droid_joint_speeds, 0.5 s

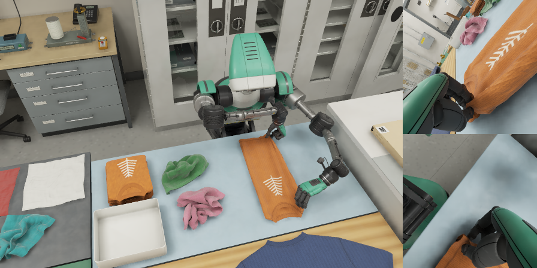R joints 136 7 -94 108 118 -76 5, 326 86 830, -6 -52 -85, -10 85 -52, 0, tips 16 40 123, 16 55 124, 7 45 63, -10 43 56, -22 42 51. L joints 101 27 -61 51 112 -71 -78, 738 95 831, 28 -26 -92, 2 96 -26, 0, tips 11 -48 121, 21 -57 125, 4 -59 127, -12 -52 121, -28 -55 109. Torso joints 77. Base. Camera 1444 -478 2077, -69 13 -71, 19 98 -1

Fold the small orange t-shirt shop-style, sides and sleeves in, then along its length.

[-0.01, -0.04, 0.00, -0.04, 0.00, 0.00, 0.00, 0.89, -0.007, -0.082, 0.029, -0.013, 0.074, 0.028, 0.000, -0.002, 0.016, 0.000, -0.006, 0.019, 0.001, -0.007, 0.013, 0.00, 0.01, 0.01, -0.01, 0.00, -0.02, -0.02, 0.80, -0.003, 0.047, 0.010, 0.003, -0.030, 0.006, -0.002, -0.023, 0.004, 0.000, -0.019, 0.000, 0.000, -0.019, 0.000, 0.000, 0.000, 0.000, 0.000]
